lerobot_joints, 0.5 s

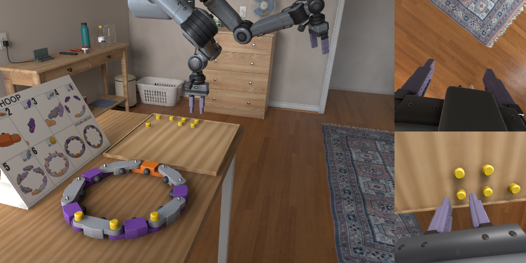R joints 64 23 -118 120 -68 -39 84, 208 -101 73, 0 0 -100, -98 -19 0, 34. L joints 39 17 -14 83 17 -108 22, 639 355 315, 21 28 -94, 57 -81 -11, 94. Torso joints 557. Base. Camera 762 -1337 561, -37 84 -40, 91 41 2
{"right_j1.pos": 64.0, "right_j2.pos": 23.1, "right_j3.pos": -117.7, "right_j4.pos": 120.1, "right_j5.pos": -68.0, "right_j6.pos": -39.4, "right_j7.pos": 84.1, "right_grip.pos": 36, "left_j1.pos": 38.9, "left_j2.pos": 16.8, "left_j3.pos": -14.3, "left_j4.pos": 82.7, "left_j5.pos": 16.6, "left_j6.pos": -108.1, "left_j7.pos": 21.9, "left_grip.pos": 100, "t1.pos": 556.8, "forward.pos": 0.0, "left.pos": 0.0, "turn_left.pos": 0.0}

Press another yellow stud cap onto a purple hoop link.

{"right_j1.pos": 63.1, "right_j2.pos": 21.4, "right_j3.pos": -117.7, "right_j4.pos": 118.6, "right_j5.pos": -67.9, "right_j6.pos": -39.7, "right_j7.pos": 84.5, "right_grip.pos": 36, "left_j1.pos": 39.0, "left_j2.pos": 16.8, "left_j3.pos": -14.3, "left_j4.pos": 82.8, "left_j5.pos": 16.6, "left_j6.pos": -108.2, "left_j7.pos": 21.8, "left_grip.pos": 100, "t1.pos": 556.6, "forward.pos": -0.2, "left.pos": 0.1, "turn_left.pos": 0.0}
